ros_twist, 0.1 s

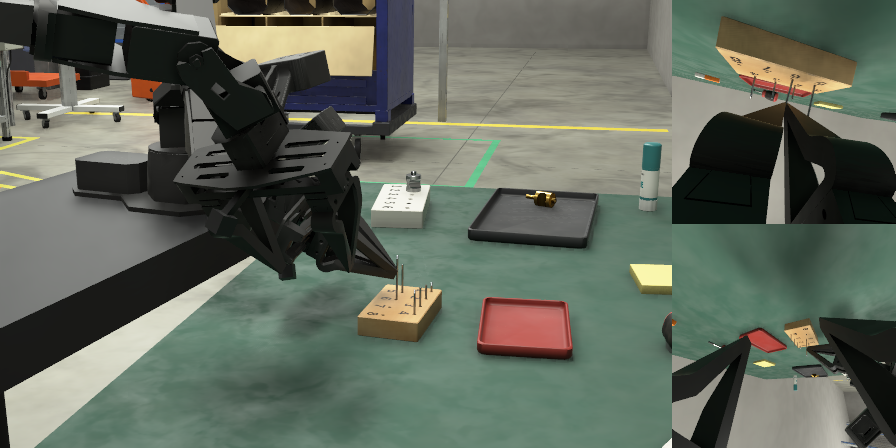R 492 -22 935, 21 48 -85, -98 12 -17, 66. L 490 152 875, 89 15 -44, -16 99 2, 1. Camera 820 -691 1162, -40 88 -26, 91 41 -1

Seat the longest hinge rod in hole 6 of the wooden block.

right_twist: {linear: {x: 0.000, y: 0.000, z: 0.000}, angular: {x: 0.00, y: 0.00, z: 0.00}}
right_gripper: {position: 0.066}
left_twist: {linear: {x: -0.001, y: -0.001, z: -0.017}, angular: {x: 0.02, y: 0.03, z: 0.01}}
left_gripper: {position: 0.000}
